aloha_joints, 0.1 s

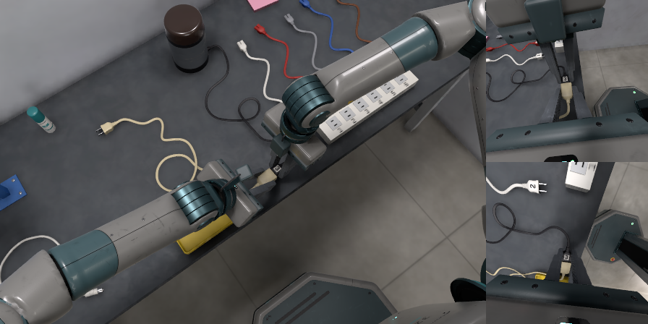R joints 102 36 -99 121 -80 74 -12, 498 -97 52, -2 16 -99, -100 -8 1, 21. L joints 110 29 -119 124 -90 24 7, 494 -50 55, 5 -65 -76, -100 -7 0, 28. Torso joints 558. Camera 292 141 944, 28 -19 -94, -58 -82 -1
[1.928, 0.508, -2.077, 2.162, -1.577, 0.427, 0.127, 0.22, 1.778, 0.634, -1.727, 2.107, -1.405, 1.300, -0.208, 0.16, 0.558]

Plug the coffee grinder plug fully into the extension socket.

[1.922, 0.504, -2.075, 2.160, -1.583, 0.418, 0.128, 0.00, 1.776, 0.630, -1.722, 2.109, -1.408, 1.296, -0.208, 0.01, 0.558]
